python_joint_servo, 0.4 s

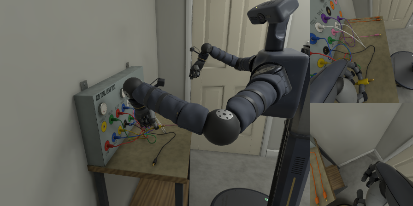R joints 55 70 -35 119 79 -97 91, 467 -302 1050, -8 52 -85, 70 -58 -42, 11, tips 17 28 106, 17 66 108, 6 43 74, -10 40 66, -22 39 60. L joints 64 67 -53 88 106 -96 -23, 458 369 996, -46 2 -89, -55 77 31, 1, tips 17 -35 106, 21 -57 108, 6 -45 63, -10 -42 56, -22 -42 51. Torso joints 682. Base. Camera 170 988 1369, 40 -85 -35, -91 -41 -5
right.servo_j([0.967, 1.222, -0.608, 2.077, 1.379, -1.687, 1.583])
right.gripper.move(0.011)
right.move_thumb(0.017, 0.028, 0.106)
right.move_index(0.017, 0.066, 0.108)
right.move_middle(0.006, 0.043, 0.074)
right.move_ring(-0.010, 0.040, 0.066)
right.move_little(-0.022, 0.039, 0.060)
left.servo_j([1.123, 1.173, -0.921, 1.538, 1.848, -1.675, -0.410])
left.gripper.move(0.001)
left.move_thumb(0.017, -0.035, 0.106)
left.move_index(0.021, -0.057, 0.108)
left.move_middle(0.006, -0.045, 0.063)
left.move_ring(-0.010, -0.042, 0.056)
left.move_little(-0.022, -0.042, 0.051)
torso.move(0.682)
base.move(0.000, 0.000, 0.000)

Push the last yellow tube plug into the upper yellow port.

right.move_thumb(0.017, 0.029, 0.107)
right.move_index(0.017, 0.065, 0.108)
right.move_little(-0.021, 0.039, 0.060)
left.servo_j([1.155, 1.221, -0.918, 1.545, 1.764, -1.640, 0.096])
left.gripper.move(0.000)
left.move_thumb(0.019, -0.047, 0.100)
left.move_index(0.021, -0.045, 0.101)
left.move_ring(-0.011, -0.042, 0.057)
left.move_little(-0.021, -0.041, 0.052)
